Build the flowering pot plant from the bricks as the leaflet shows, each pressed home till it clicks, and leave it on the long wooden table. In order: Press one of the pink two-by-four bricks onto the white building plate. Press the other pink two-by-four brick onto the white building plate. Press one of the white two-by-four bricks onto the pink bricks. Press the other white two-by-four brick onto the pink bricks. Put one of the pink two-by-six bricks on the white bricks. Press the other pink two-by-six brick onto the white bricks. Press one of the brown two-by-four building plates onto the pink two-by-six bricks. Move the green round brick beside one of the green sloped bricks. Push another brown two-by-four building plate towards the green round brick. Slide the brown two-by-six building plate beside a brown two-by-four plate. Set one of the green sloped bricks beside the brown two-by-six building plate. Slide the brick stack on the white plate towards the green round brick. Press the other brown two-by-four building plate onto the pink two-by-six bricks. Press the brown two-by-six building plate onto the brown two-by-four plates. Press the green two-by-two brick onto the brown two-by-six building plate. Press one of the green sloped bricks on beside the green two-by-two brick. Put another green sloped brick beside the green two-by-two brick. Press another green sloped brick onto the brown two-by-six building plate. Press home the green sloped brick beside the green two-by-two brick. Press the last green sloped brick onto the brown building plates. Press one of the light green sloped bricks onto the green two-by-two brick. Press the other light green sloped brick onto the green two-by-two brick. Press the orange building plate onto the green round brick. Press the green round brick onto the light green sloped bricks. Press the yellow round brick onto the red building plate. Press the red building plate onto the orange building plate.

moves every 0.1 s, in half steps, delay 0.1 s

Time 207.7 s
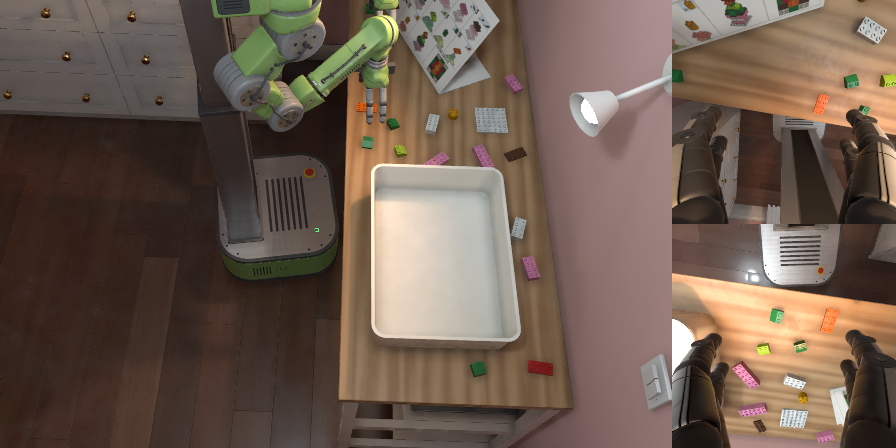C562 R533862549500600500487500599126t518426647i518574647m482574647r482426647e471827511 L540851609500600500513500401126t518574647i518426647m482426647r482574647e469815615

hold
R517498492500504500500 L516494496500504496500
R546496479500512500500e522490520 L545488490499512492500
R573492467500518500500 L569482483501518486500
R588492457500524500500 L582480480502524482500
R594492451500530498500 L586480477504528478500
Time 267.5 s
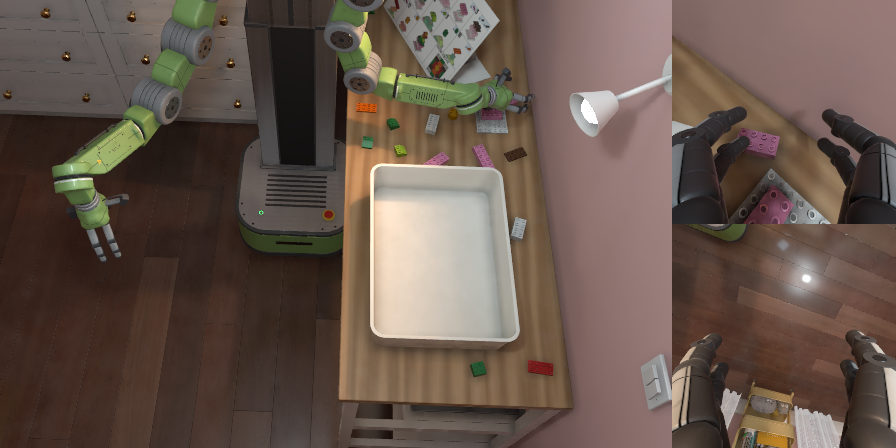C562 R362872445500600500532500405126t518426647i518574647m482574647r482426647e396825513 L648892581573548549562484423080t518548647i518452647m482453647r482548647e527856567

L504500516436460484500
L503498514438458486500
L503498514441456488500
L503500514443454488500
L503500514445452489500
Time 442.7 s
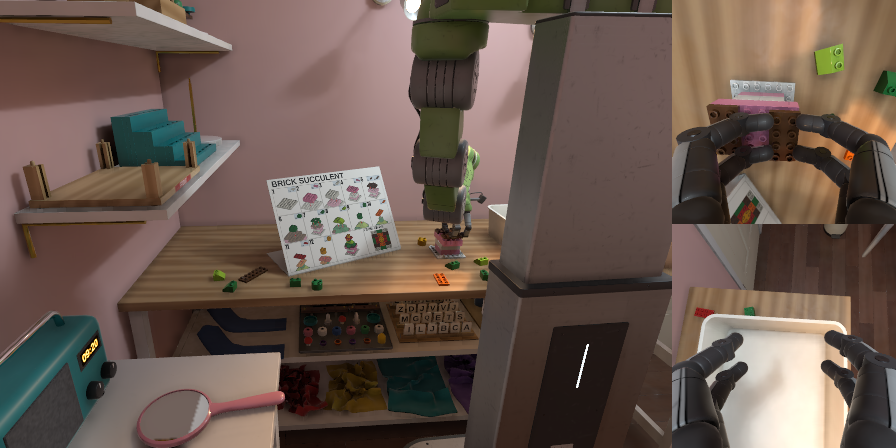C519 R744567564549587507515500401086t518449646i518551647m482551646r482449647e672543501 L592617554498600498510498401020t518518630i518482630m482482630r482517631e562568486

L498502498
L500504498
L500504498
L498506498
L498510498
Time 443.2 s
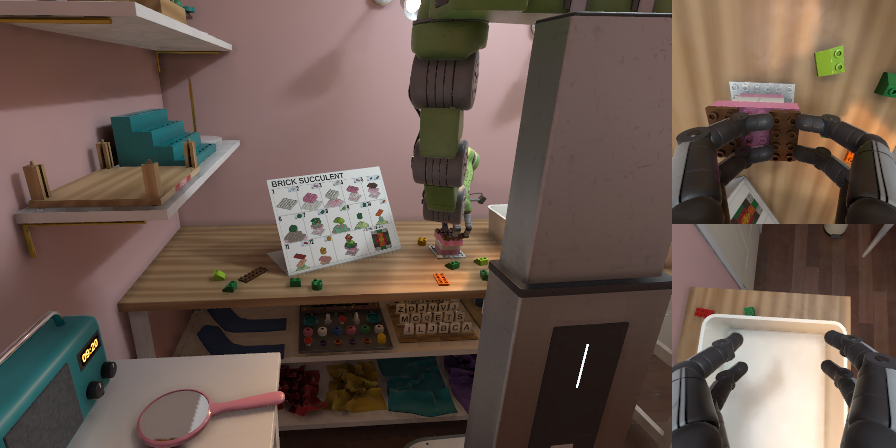C519 R744567564549587508515500401086t518449646i518551647m482551646r482449647e672543501 L592618554499600498510498401020t518518630i518482630m482482630r482517631e561569486

L498516498
L498522496
L498528496t500497499i500502500r500495498
L496530496
L496528496i500503500
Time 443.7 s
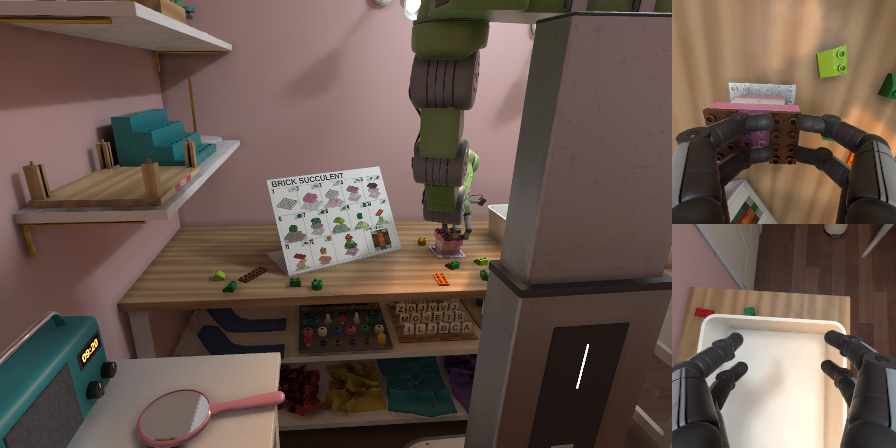C519 R744567563549587508515500401086t518449646i518551647m482551646r482449647e672543501 L592619554499600499510499401020t518519629i518483629m482482629r482518629e561569486

hold
L496518496
L496510496
L496502496
L496496496
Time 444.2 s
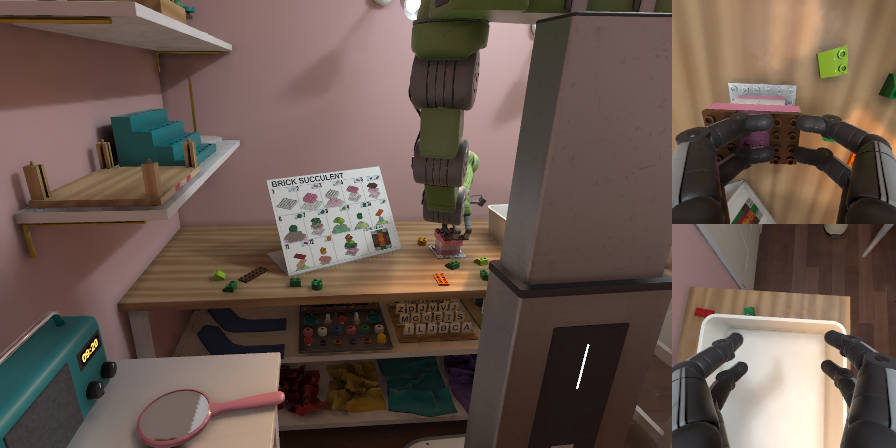C519 R744567563549587508515500401086t518449646i518551647m482551646r482449647e672543501 L592620554499600499510499401020t518519629i518483629m482482629r482518628e561569486

L498496496
L498496496
hold
Li500504498m500505498
hold
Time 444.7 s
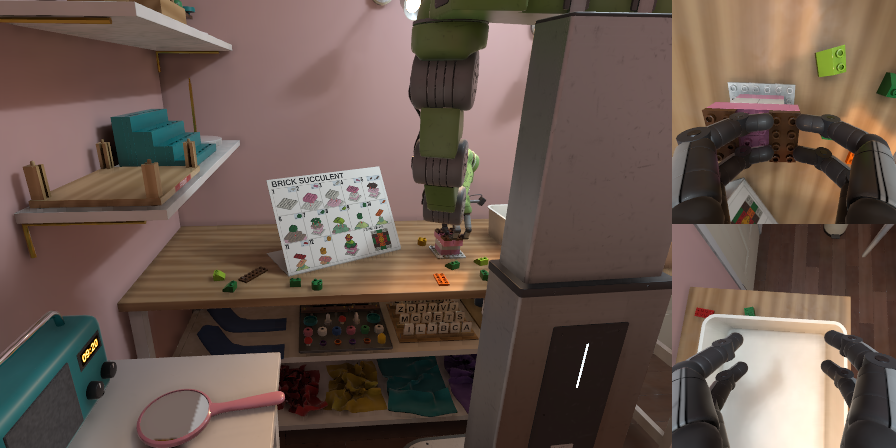C519 R744567564549587508515500401086t518449646i518551647m482551646r482449647e672543501 L592619554499600498510498401020t518518630i518482630m482482630r482518630e561569486

Lt500498499i500503498m500504498r500496498
Lt500499500i500501500m500501500r500499500
Lt500501500i500499500m500499500r500501500
Lt500502500i500498500m500498500
Lt500503500i500497500m500497500r500503500
Lt500503500i500497500m500497500r500503500
hold
Lr500502500
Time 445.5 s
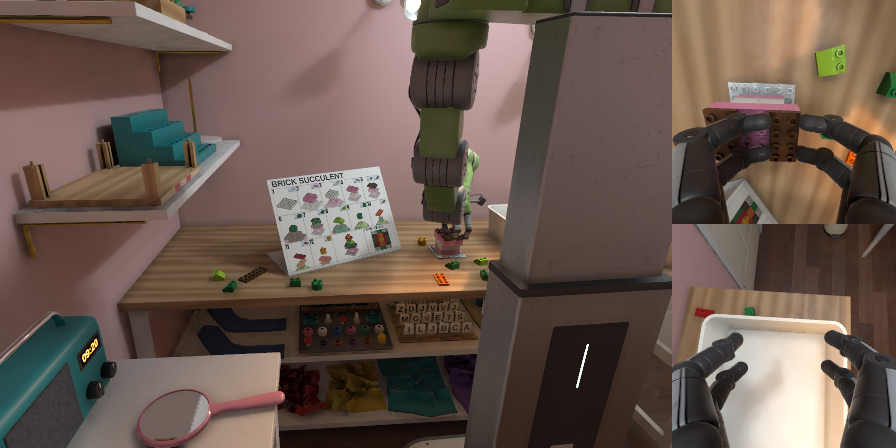C519 R744567564549587508515500401086t518449646i518551647m482551646r482449647e672543501 L592619554499600498510498401025t518521630i518480630m482479630r482520630e561569486

Li500499501r500501501
Lt500500501
L498498498
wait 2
L498498498
L498496498
L498494498
L498492498
L498490498
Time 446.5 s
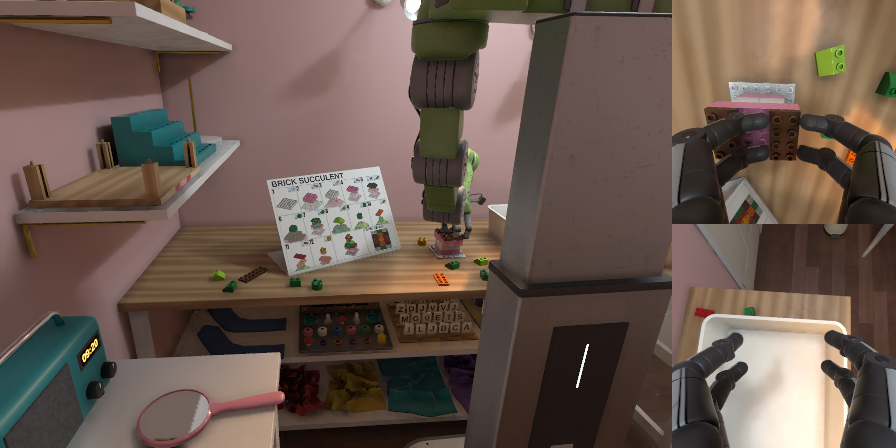C519 R744567564549587507515500401086t518449646i518551647m482551646r482449647e672543501 L592618554499600498510498401028t518522631i518478631m482478630r482522631e561569486

L498490498t500497500i500503500m500502501r500497500
L492492496502500500500t500491500i500509500m500508501r500491500
L484496496502502498500t500494500i500506500m500506500r500494500
L480500494502502498500t500498499i500504498m500504498r500496498
L480500496502502498500t500502500i500502500m500502500r500498500
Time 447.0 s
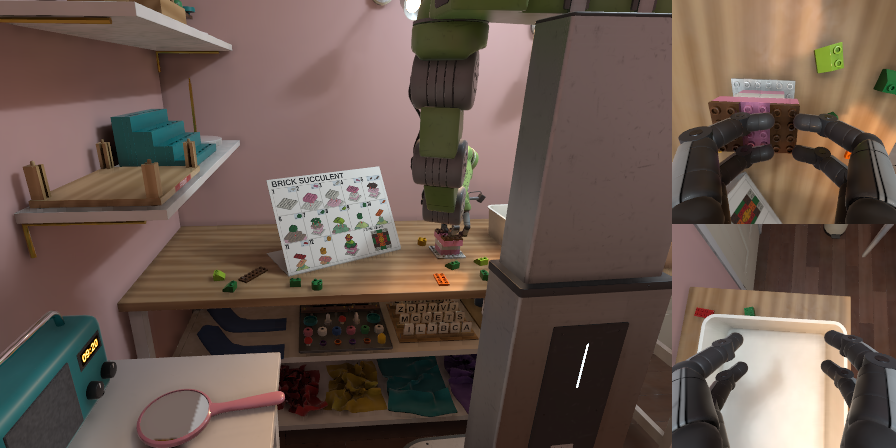C519 R744567564549587507515500401086t518449646i518551647m482551646r482449647e672543501 L591617554499600499510499400015t518515631i518484631m482484631r482516631e561569485

L486498496t500498500i500505500m500505500r500495500
Li500504501m500504501
Lt500495500i500504500m500504500
Lt500500499i500501500m500501500r500499500
L500500498502500500500t500498499i500504498m500504498r500496498
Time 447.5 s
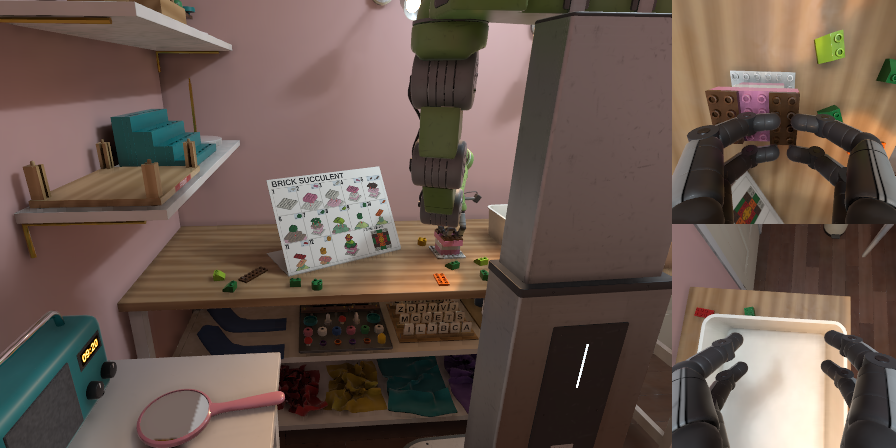C519 R744567564549587507515500401086t518449646i518551647m482551646r482449647e672543501 L588617553500600500509500400008t518513631i518489631m482489631r482511630e559570483

L500506500t500501500i500501500m500501500r500499500
L500512500t500498499i500503498m500503498r500497498
L500514500t500498501i500499501m500499501r500501501
L498516498t500499500i500501500m500502500r500499500
L498520496t500498500i500504499m500504499r500497499
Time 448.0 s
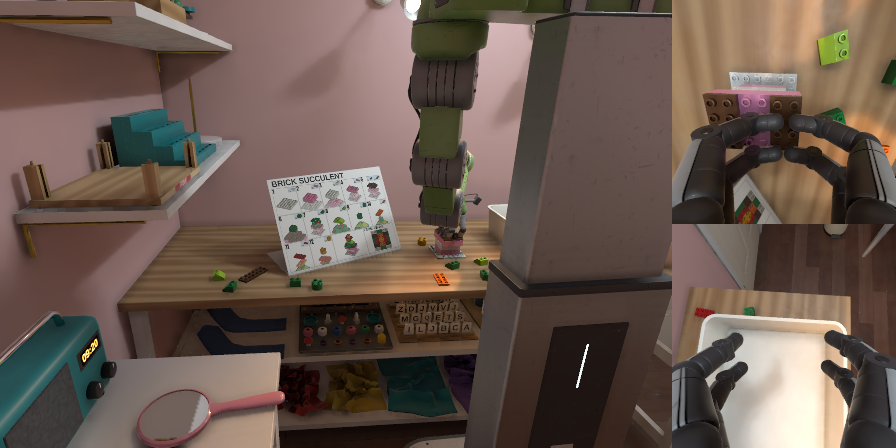C519 R744567563549587508515500401086t518449646i518551647m482551646r482449647e672543501 L589618554500600501509501400003t518511629i518492629m482492629r482508629e559570483

L496526496
L496532496
L496534494m500501500
L496534492i500500501
Lt500500502
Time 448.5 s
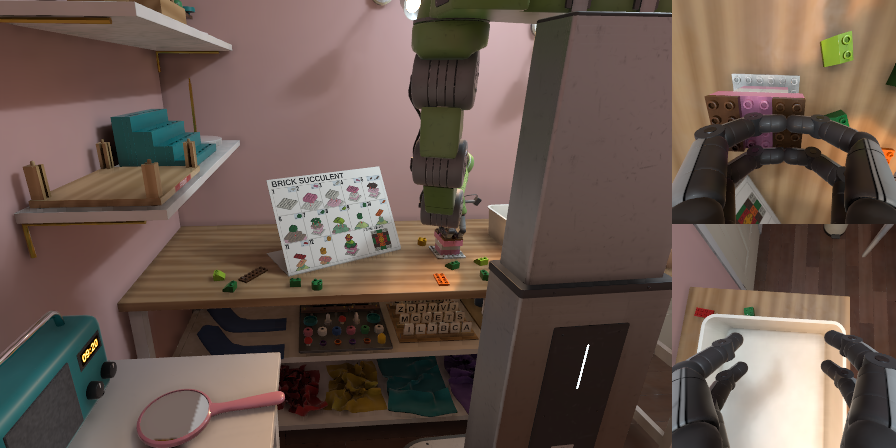C519 R744566563549587508515500401086t518449646i518551647m482551646r482449647e672543501 L589619554501600502509502400000t518508627i518495627m482494627r482507627e559570484

L496524494
L496514494
L496502494
L496494494
L496486494m500501501
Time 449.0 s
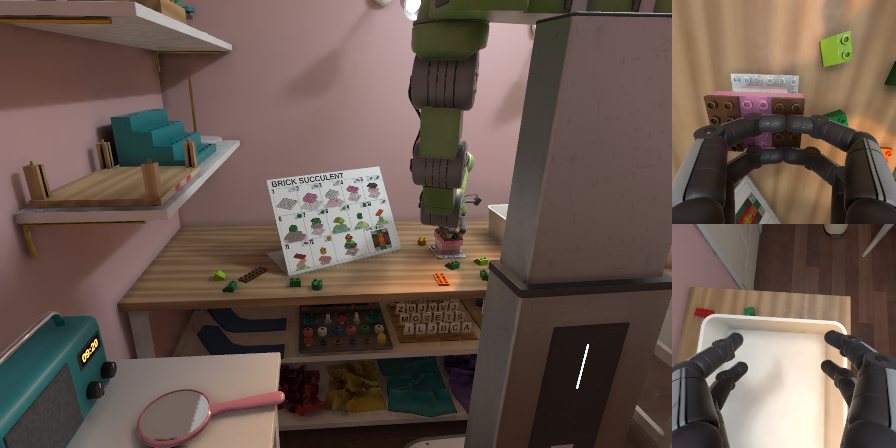C519 R744567564549587507515500401086t518449646i518551647m482551646r482449647e672543501 L589619554500600501509501400000t518508628i518494628m482493628r482506628e559570484

L498480494i500499501m500501501r500500501
L498484494t500501502i500496502m500497502r500504502
hold
Lt500501501
hold
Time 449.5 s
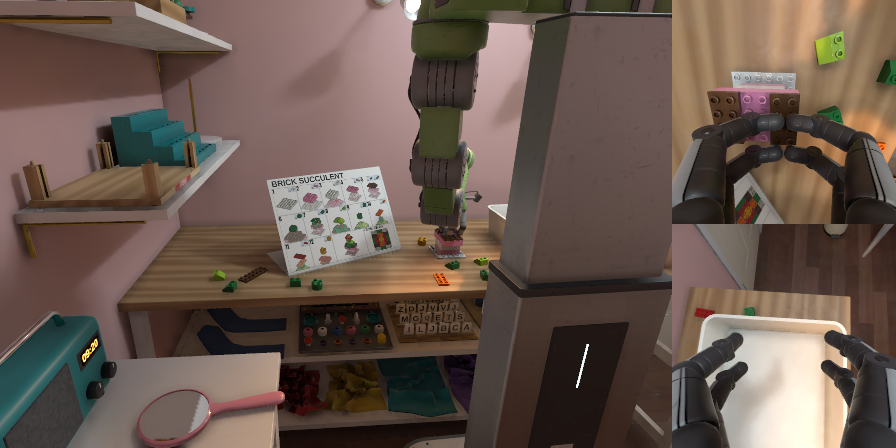C519 R744567563549587508515500401086t518449646i518551647m482551646r482449647e672543501 L588616553500600501509501400002t518509630i518491630m482491630r482509630e559570483

L496494500t500503500i500497500m500497500r500503500
L480472494500504500500t500508500i500492500m500492500r500508500
L458452488500510500500t500510500i500490500m500490500r500510500
L426458479500520500500
L400478473500532500500i500495500
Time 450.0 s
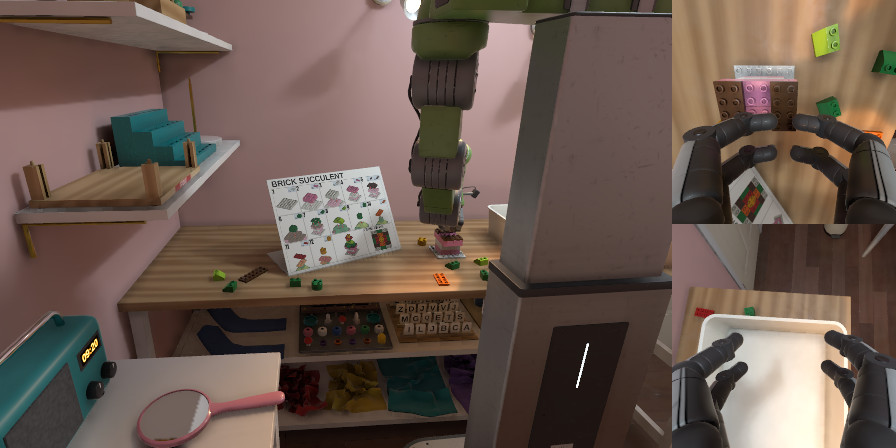C519 R744567564549587507515500401086t518449646i518551647m482551646r482449647e672543501 L584611553500600501505501400017t518517631i518484630m482484630r482516630e558569483

L390492471498540502500
L388498471498542502500
L392500473498544502500
L392502473498546502500
L394504473500548502500
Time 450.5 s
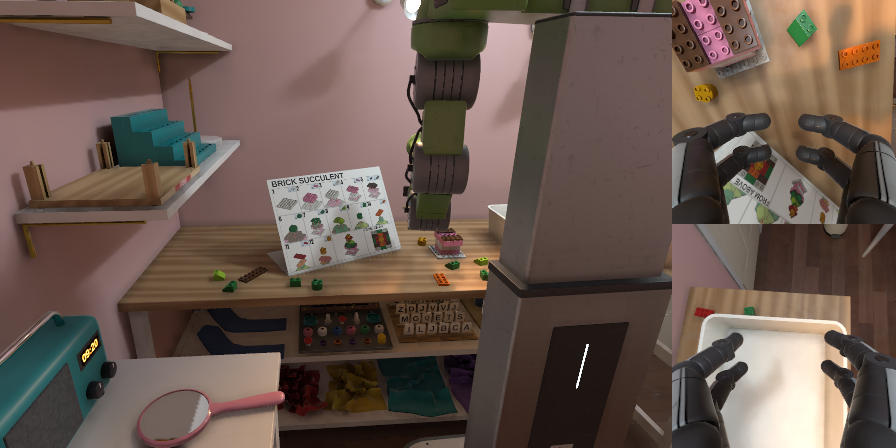C519 R744567564549587507515500401086t518449646i518551647m482551646r482449647e672543501 L557608546501600501471501404025t518521631i518479631m482480631r482521630e548569473

L394504471500550502500
L394504471500552502500
L396504473498552502500
L396502473498552504500
L398502473500552504500
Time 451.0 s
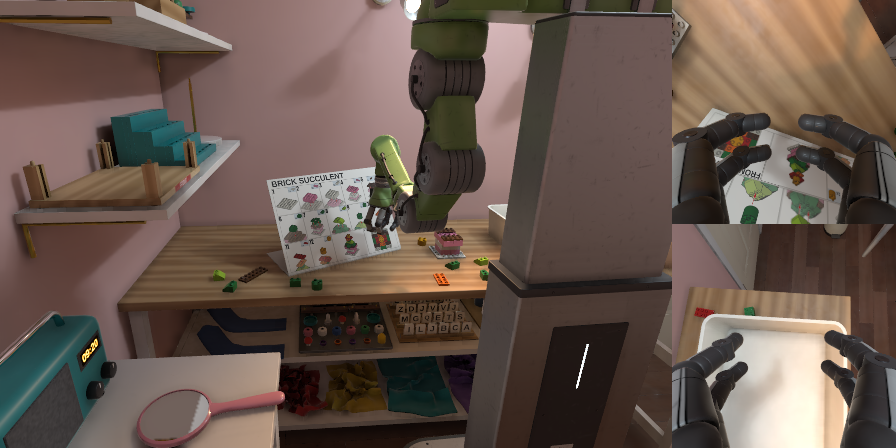C519 R744567563549587508515500401086t518449646i518551647m482551646r482449647e672543501 L529609540501600500431501428025t518520631i518479631m482480631r482521630e543567467

L398504473500552502500
L396502473500552502500
L396502473500554502500
L398502473500554502500
L398502473500552502500
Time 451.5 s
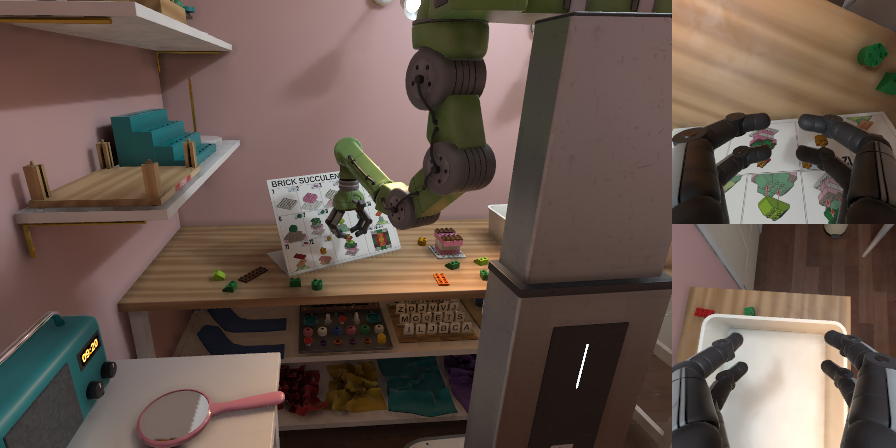C519 R744567564549587508515500401086t518449646i518551647m482551646r482449647e672543501 L502609533501600500405501468025t518520631i518479631m482480631r482521630e537564467

L396502469500550502500
L396502465500550502500
L400504461500548504500
L404506449500546504500
L413508435500544502500
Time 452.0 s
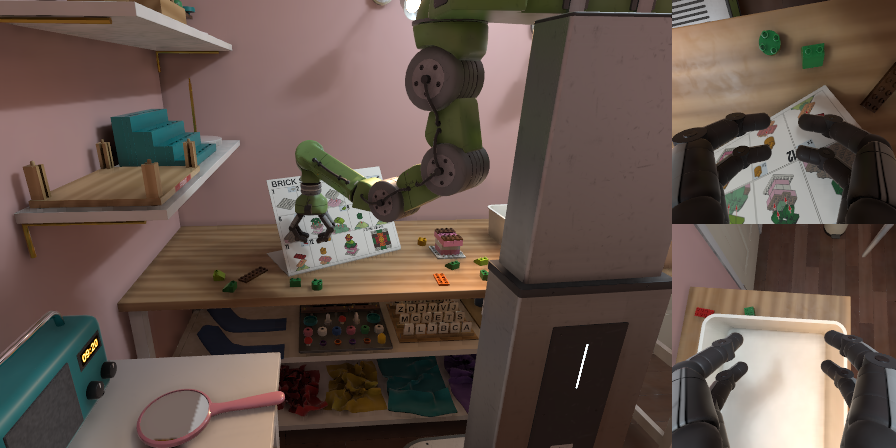C519 R744567564549587508515500401086t518449646i518551647m482551646r482449647e672543501 L473611524501600500402501518025t518520631i518479631m482480631r482521630e525560470

L443514413500542502500
L473522402500540502500
L479542426498532502500
L466554468498522502500
L434546515498512502500
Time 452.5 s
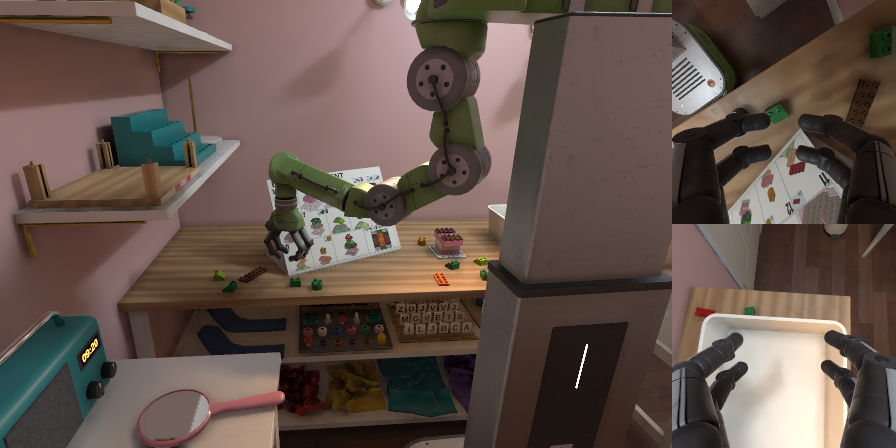C519 R744566563549587508515500401086t518449646i518551647m482551646r482449647e672543501 L461616505501600501413500549025t518520631i518479631m482480631r482521630e526561464

L406524549
L395510561
L403508557
L428512541
L456516524
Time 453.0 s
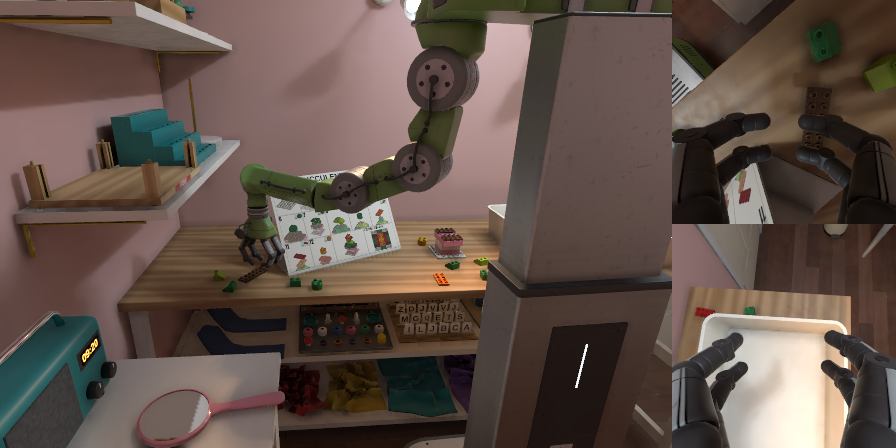C519 R743567564549587507515500401086t518449646i518551647m482551646r482449647e672543501 L437624517501600499416502554025t518520631i518479631m482480631r482521630e501553478

L480512510
L494502504
hold
hold
hold
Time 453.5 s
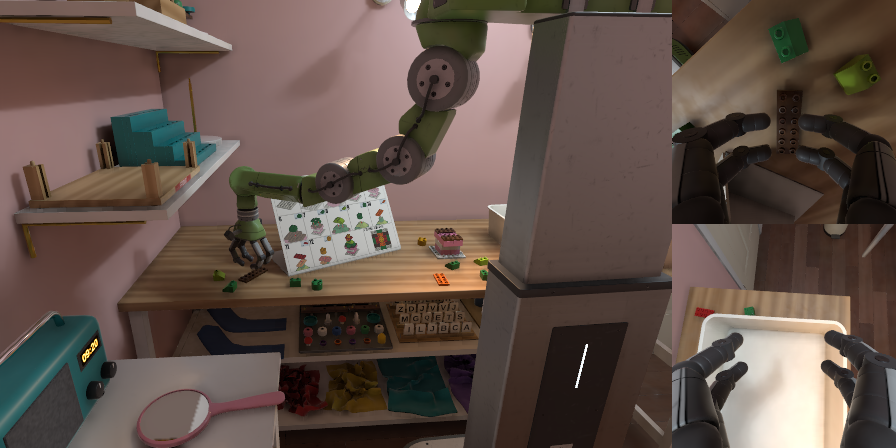C519 R744567563549587508515500401086t518449646i518551647m482551646r482449647e672543501 L433627519500600499415500553025t518520631i518479631m482480631r482521630e498552480

hold
L500498500
hold
L502500500
L502500500
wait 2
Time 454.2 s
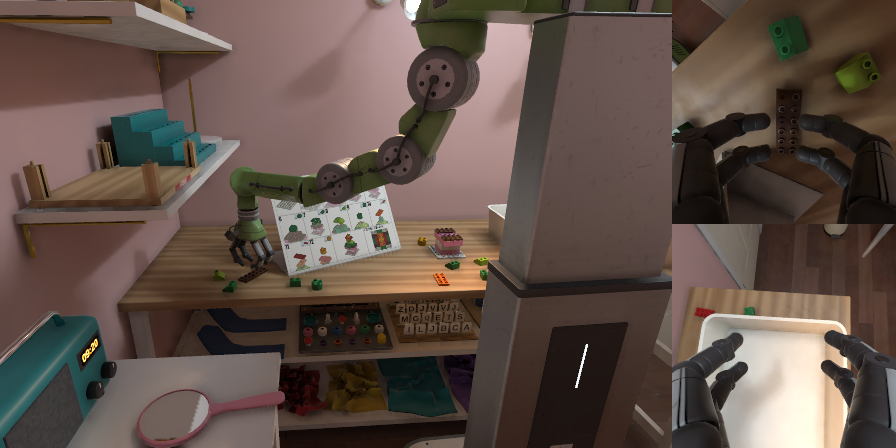C519 R743567564549587508515500401086t518449646i518551647m482551646r482449647e672543501 L433627520500600500415500553025t518520631i518479631m482480631r482521630e498552480

L496516500
L494534502502500498500
L496534502
L498524500
L500516498500500502500
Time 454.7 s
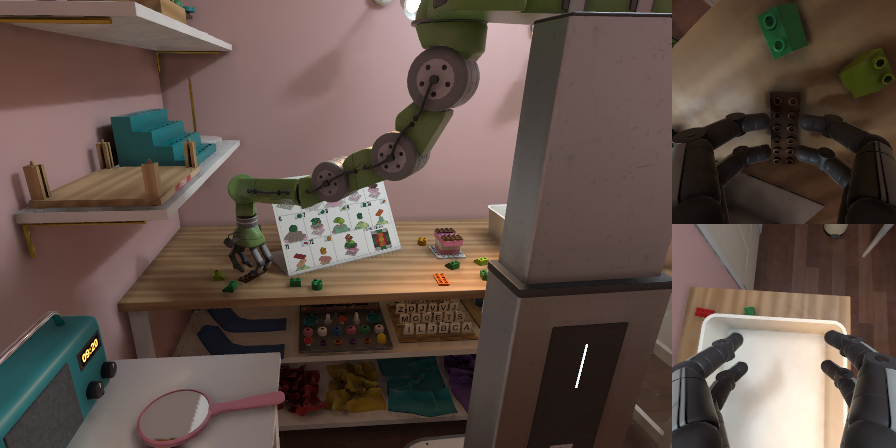C519 R743567564549587508515500401086t518449646i518551647m482551646r482449647e672543501 L432633520501600500416501553025t518520631i518479631m482480631r482521630e496552481

L500510498
L502506498
L502504498
hold
hold
Lt500496500i500503500m500502500r500497500
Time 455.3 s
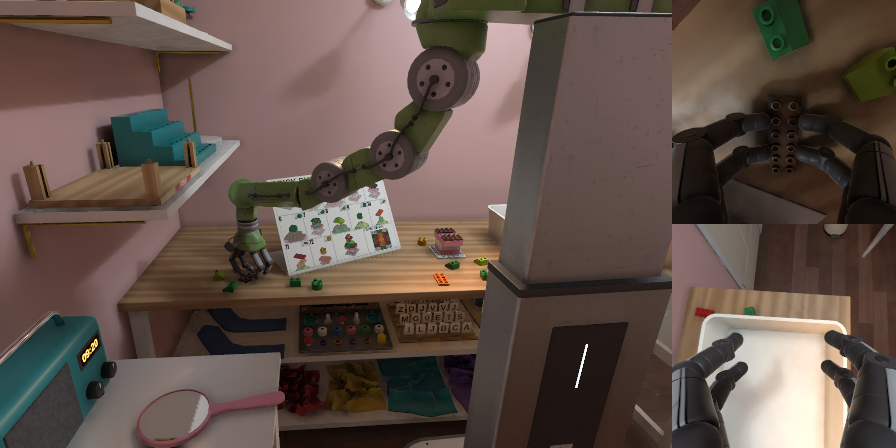C519 R744567563549587508515500401086t518449646i518551647m482551646r482449647e672543501 L432635520500600500415500553025t518520630i518479630m482480630r482521630e495552481

Lt500494500i500501500m500505500r500495500
Lr500500501
Lt500501500m500501500r500499500
Lt500500499i500504498m500503499r500497498
Lt500498498i500506497m500504497r500495497
Li500504498m500503498r500496498
L500496498t500498499
L500492498i500504499
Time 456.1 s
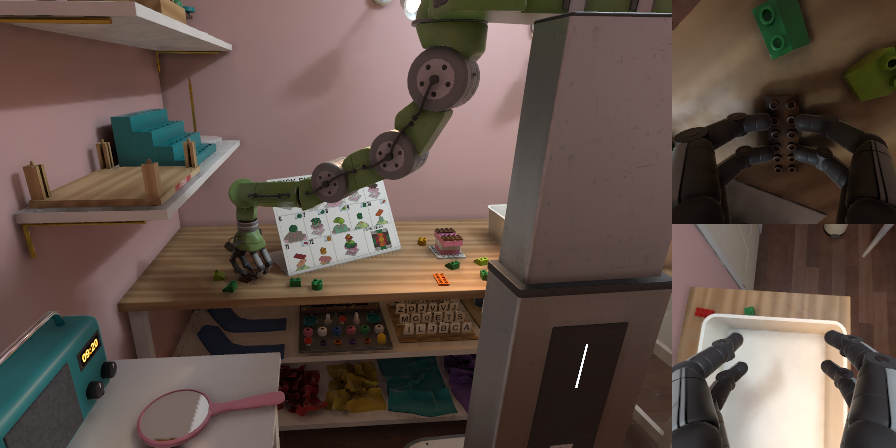C519 R744567564549587508515500401086t518449646i518551647m482551646r482449647e672543501 L432635520500600500415500553020t518517630i518481630m482483630r482518630e495552481

L500486498m500504498r500496498
L502480498
L502476498
L500472498
L502470498
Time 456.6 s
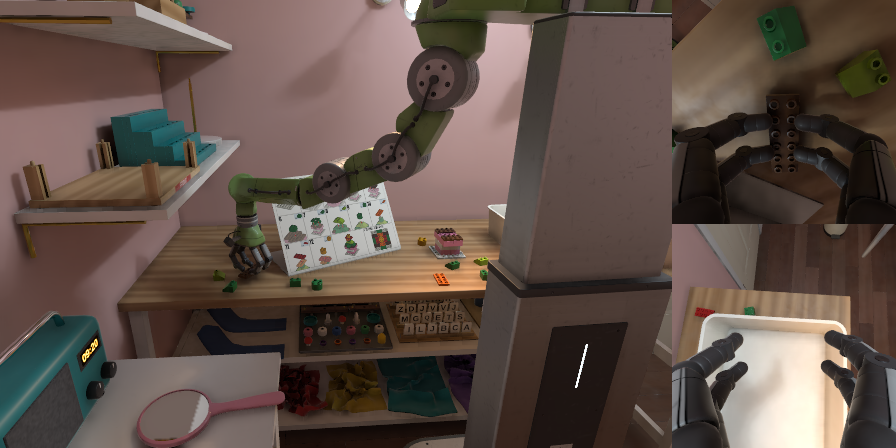C519 R743566564549587508515500401086t518449646i518551647m482551646r482449647e672543501 L432631520500600500416500553020t518517630i518481630m482483630r482518630e496552481

L500468500
L500480500
hold
L502498498
hold
R498500498502504502500t500505500i500497500m500497500r500503500 L502494496500498500500
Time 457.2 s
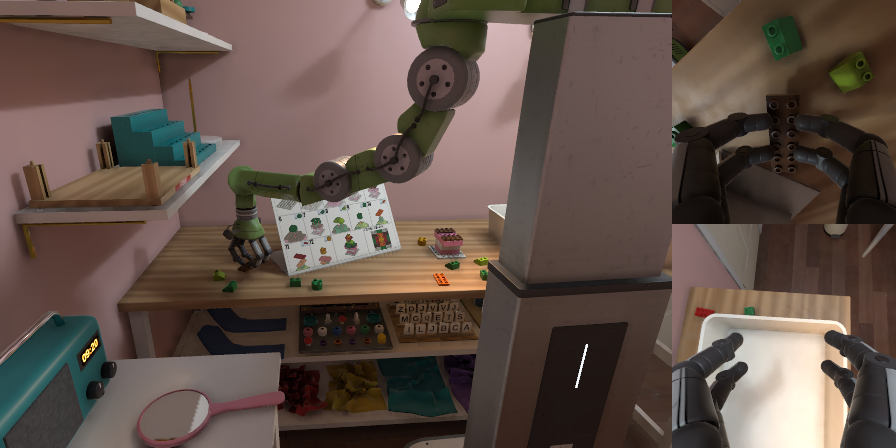C519 R743567564549587508515500401086t518449646i518551647m482551646r482449647e672543501 L432626520500600500415500553020t518517630i518481630m482483630r482518630e497551480

R484506502510520506500t500511500i500492500m500491500r500508500 L510466492500492500500
R468514508520538510500t500513500i500488500m500488500r500512500 L522440484500484500500
R460518510524550514500t500508500i500488500m500488500r500512500 L548440466500478500500
R460518510526558516500t500505500i500488500m500488500r500512500 L574454447500472498500
R462516510528562518500t500504500i500495500m500495500r500505500 L591474441500470498500
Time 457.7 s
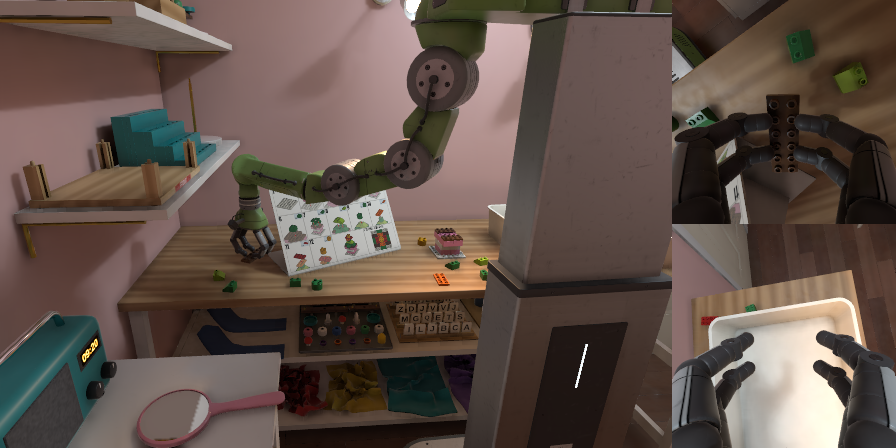C519 R737569565545589507491512401063t518462646i518540647m482540646r482460647e671544502 L437617517499600500410499544020t518517630i518481630m482483630r482518630e503553476

R462518508528564518500t500504500i500495500m500495500r500505500 L598488445498468498500
R464516508526566518500t500505500i500497500r500503500 L602496463498464496500
R464516510524568518500t500504499i500492499m500492499r500508499 L604498485498462496500
R464514510522568518500t500502500i500498500m500499500r500502500 L600498513498462496500
R466514508520568516500 L598498535500462496500
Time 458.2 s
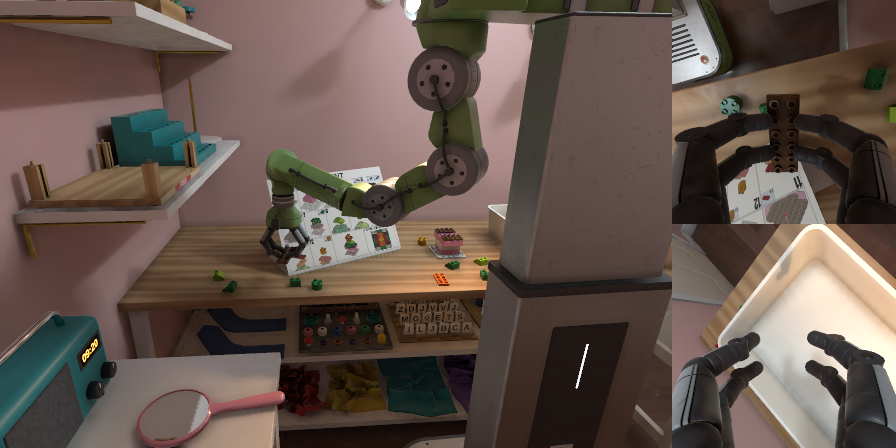C519 R727574568535594505434528430047t518468646i518532646m482531646r482469646e669546504 L463613506499600501401499515020t518517630i518481630m482483630r482518630e526561464

R466514508520568516500 L594498549500460496500
R466514508518570516500 L590498553500460496500
R466514506516570516500 L588496555500458498500
R466514508514570516500 L588496555500458498500
R466514508514570516500 L590496553500458496500
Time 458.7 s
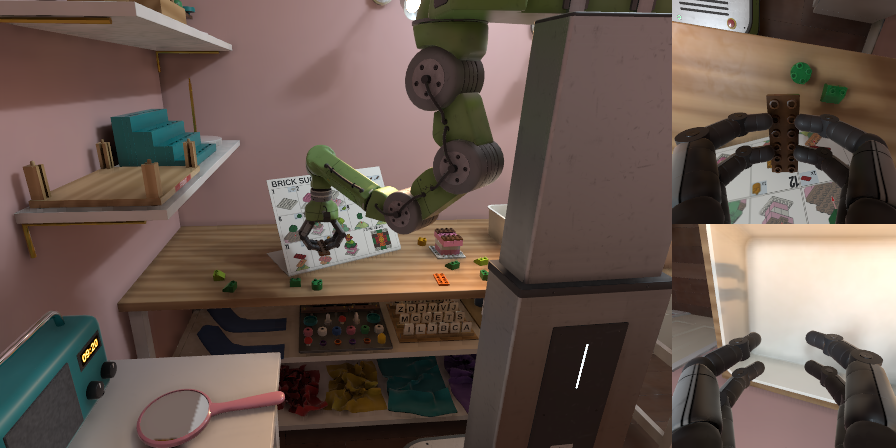C519 R717579571523597503403523497046t518469646i518531647m482531646r482469647e669549507 L490611520500600500403500474020t518517630i518481630m482483630r482518630e538565461

R466514508512572516500 L592496551500458496500
R466516506510572516500e498500508 L592496549500458498500
R466518508508570514500e496494506 L592496547500456498500
R464520508506570514500e494494506 L594496545502456498500
R462520508504570514500e496500506 L594496543502458498500
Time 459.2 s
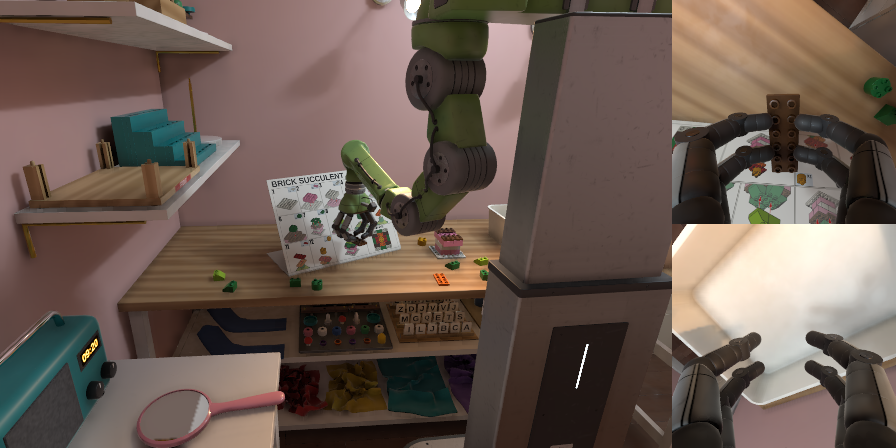C519 R708583574512599502416509554046t518469646i518531647m482531646r482469647e668549509 L512611532500600499418500442020t518517630i518481630m482483630r482518630e541567464

R460522508502566512500 L594496541500458496500
R462526508502562512500 L596496539500458496500
R468528508502548510500e494512502 L598494539500460498500
R476530504500532506500 L600494537500460498500
R486518500500516502500 L600494535502460498500
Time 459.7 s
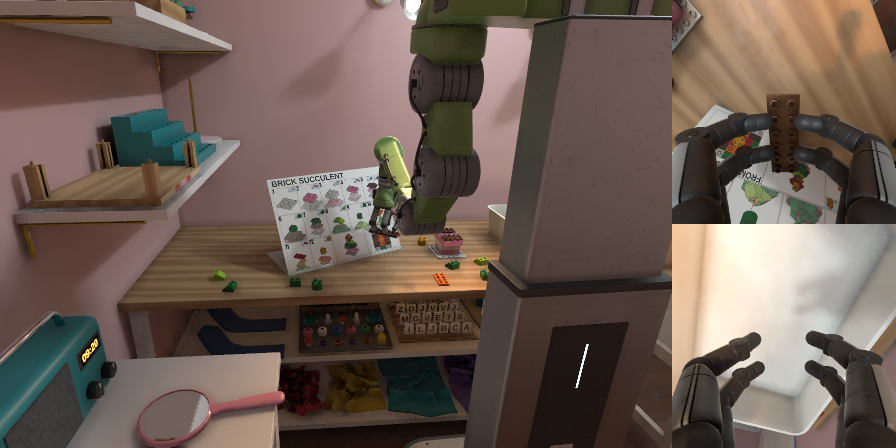C519 R698591577501600500461500592046t518469646i518531647m482531646r482469647e666552510 L540610544501600499449500414020t518517630i518481630m482483630r482518630e545570472

L602496533502462498500
L604496533500464496500
L604496533500464496500
L604496535500466498500
L604498533500468498500
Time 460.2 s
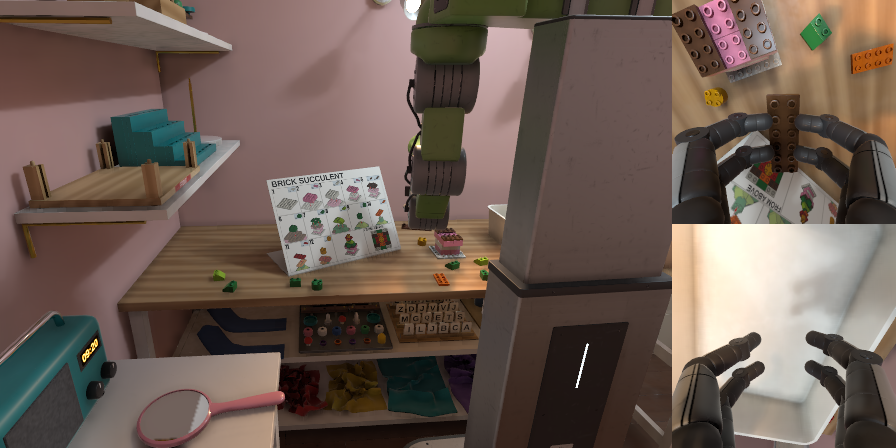C519 R697593577500600500466500594046t518469646i518531647m482531646r482469647e666553510 L565609553502600500478500402020t518517630i518481630m482483630r482518630e551571481

L600502531502472498500
L590510529502476498500
L566520519502482498500
L542524512502490498500
L518516504
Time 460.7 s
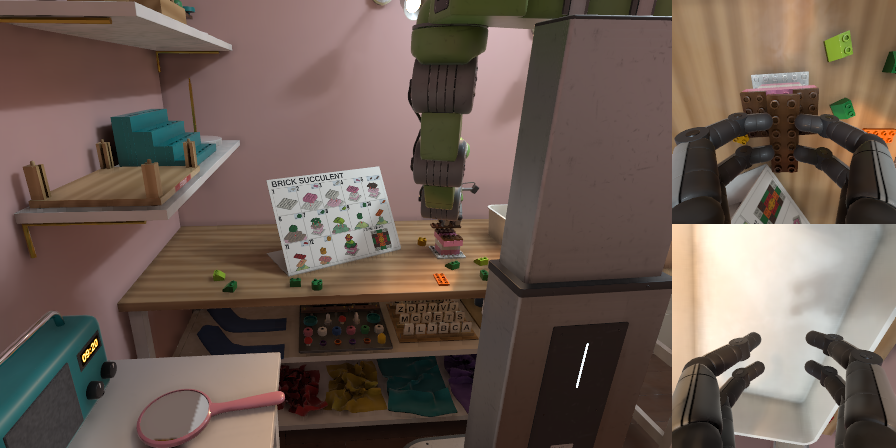C519 R697593577500600500465500594046t518469646i518531647m482531646r482469647e666553510 L589612561501600500502500400020t518517630i518481630m482483630r482518630e561568491

L504504500
hold
hold
hold
hold
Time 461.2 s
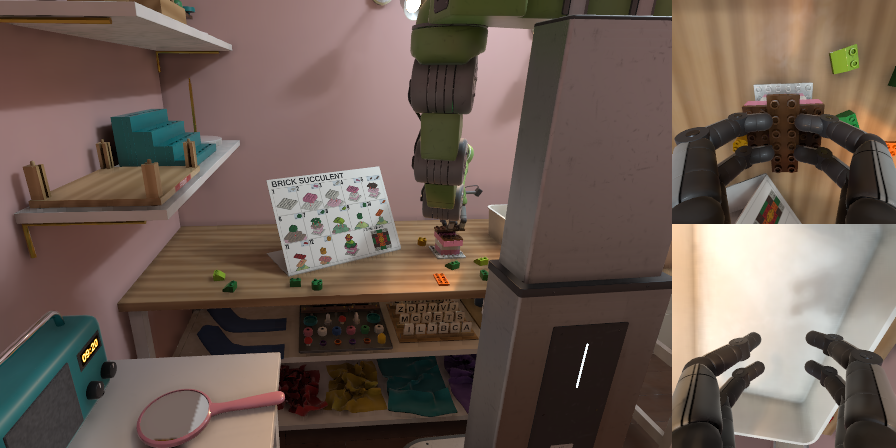C519 R697593577500600500465500594046t518469646i518531647m482531646r482469647e666553510 L592614562502600500503500400020t518517630i518481630m482483630r482518630e562568492

R496498498 L498498496
R494498496
R496498496 L498498496
hold
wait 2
L498506500500498498500
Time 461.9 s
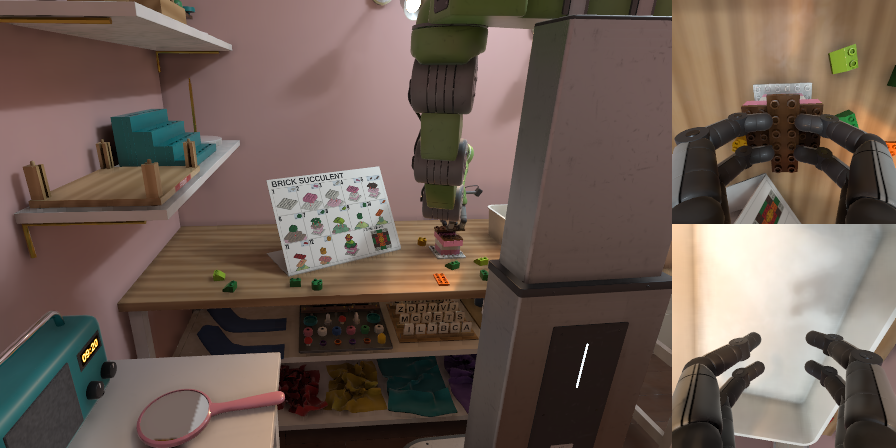C519 R696593577500600500465500594046t518469646i518531647m482531646r482469647e666553509 L591614561502600500503500400020t518517630i518481630m482483630r482518630e562569491

L496512500
L496510500500498498500
L498506498
L498504498
L498504498
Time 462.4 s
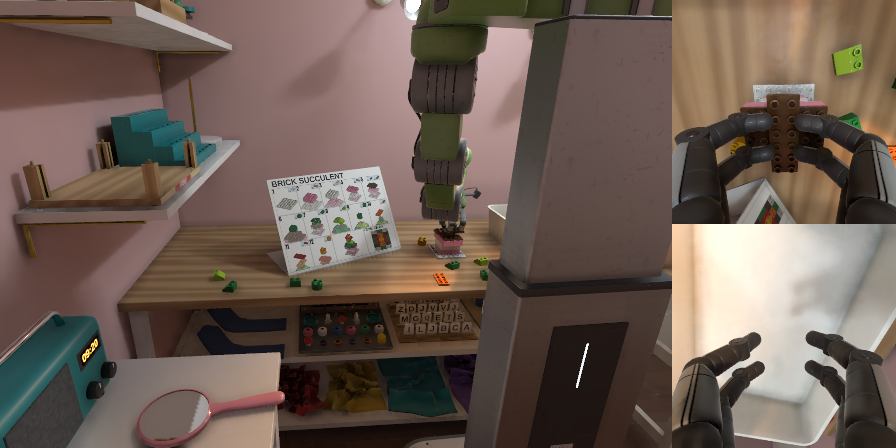C519 R696593577500600500465500594046t518469646i518531647m482531646r482469647e666553510 L591616562503600500505500400020t518517630i518481630m482483630r482518630e562569491

hold
hold
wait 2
L498498496500500502500
L498500496i500502499
L498502498
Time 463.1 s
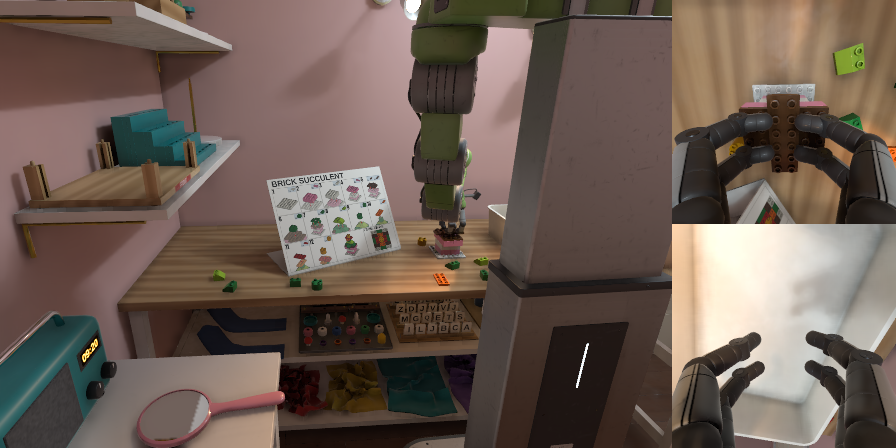C519 R696593577500600500465500594046t518469646i518531647m482531646r482469647e666553510 L591617562503600500505500400020t518517630i518481630m482483630r482518630e562569491

L498504498
hold
L498504498
L498504498
L498506498
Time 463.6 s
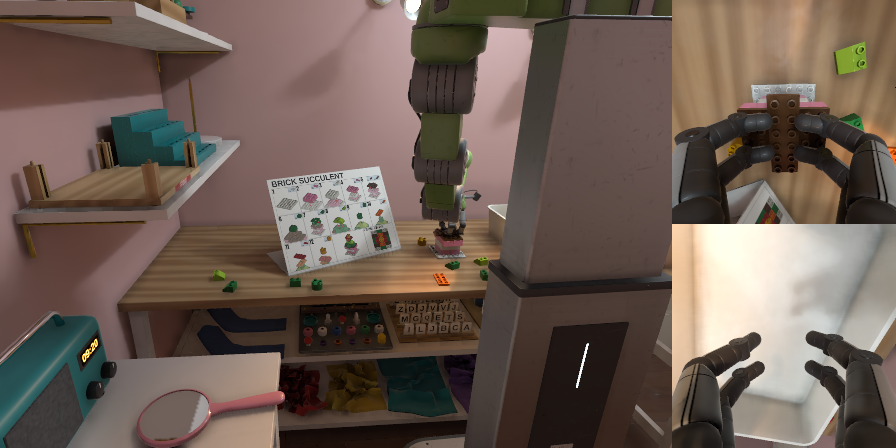C519 R696593577500600500465500594046t518469646i518531647m482531646r482469647e666553510 L591618562502600500505500400020t518517630i518481630m482483630r482518630e562569491

L498508498
L498506498
L498502498t500498499i500502500
hold
hold
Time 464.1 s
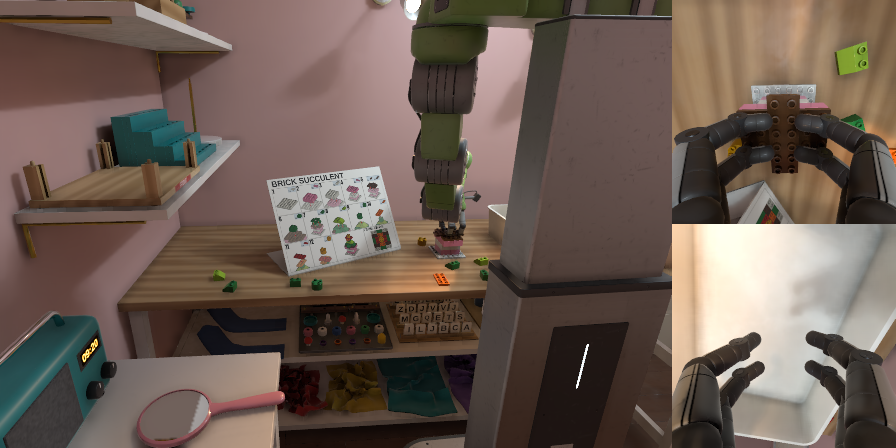C519 R696593577500600500465500594046t518469646i518531647m482531646r482469647e666553510 L591618562503600500505500400020t518517630i518481630m482483629r482518630e562569491

hold
L498500496
hold
Lr500496499
Lm500503499r500497499
Lt500499500i500501500m500501500r500499500
Lt500501500i500499500m500499500r500501500
Lt500502500r500502500
Lt500503500i500497500m500498500r500503500
Lm500497500r500503500
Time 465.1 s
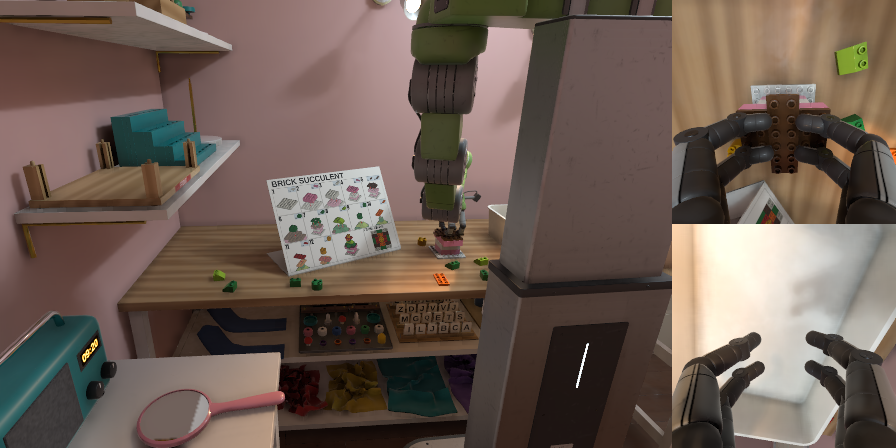C519 R696593577500600500465500594046t518469646i518531647m482531646r482469647e666553510 L591618562502600500505500400022t518518630i518481630m482482629r482519630e562569491

Lt500502500
Lm500497500r500503500
Li500499500r500502501
Lm500498501r500502501
Li500499500
hold
L498498498i500501500
Lr500502501
L498498498
L498494498
L498490498
